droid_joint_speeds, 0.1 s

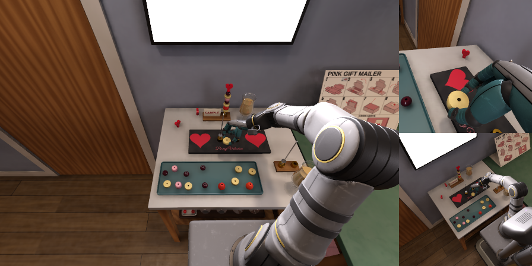R joints 43 21 32 113 44 48 -70, 454 41 141, -24 35 -91, 83 56 0, 14, tips 13 21 104, 13 58 105, 5 37 57. Torso joints 547. Base. Head -1 50. Camera 17 158 696, 65 -1 -76, -1 -100 0

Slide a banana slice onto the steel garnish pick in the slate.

[-0.36, 0.16, -0.15, -0.80, -0.36, 0.18, 0.87, 1.00, -0.001, -0.018, -0.001, 0.000, 0.000, 0.000, 0.000, 0.000, 0.000, 0.000, 0.000, 0.000, 0.00, 0.00, 0.00]
